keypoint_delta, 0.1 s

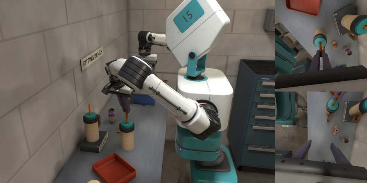R 36 454 1199, 0 100 -1, -97 0 26, 80. L -58 522 1012, 17 93 32, -88 0 47, 10. Base. Camera 748, 0 39 92, 100 1 0

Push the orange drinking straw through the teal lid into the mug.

R500500500 L500530500504500498496500502 B500500500
